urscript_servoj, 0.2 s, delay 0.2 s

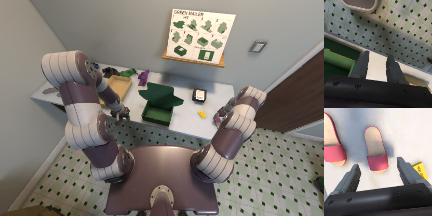R joints 39 68 7 74 -1 31 -41, 433 -488 841, -1 0 -100, -5 100 0, 84. L joints 13 25 8 132 2 14 -15, 346 250 994, 1 -1 -100, 1 100 -1, 40. Torso joints 791. Base. Head 0 57. Camera 14 -1 1653, 54 0 -84, 0 -100 0
servoj([0.6748, 1.1897, 0.1216, 1.2941, -0.0109, 0.5410, -0.7169]) # right
rq_move(26) # right
servoj([0.2233, 0.4419, 0.1422, 2.2952, 0.0402, 0.2515, -0.2692]) # left
rq_move(146) # left
set_torso([0.791])
set_base([0.000, 0.000, 0.0000])
set_head([0.0014, 0.9961])

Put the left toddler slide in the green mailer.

servoj([0.6738, 1.2294, 0.1243, 1.2620, -0.0068, 0.5217, -0.7198]) # right
servoj([0.2230, 0.4425, 0.1421, 2.2946, 0.0388, 0.2522, -0.2676]) # left
set_base([0.000, 0.000, 0.0004])
set_head([0.0040, 0.9964])
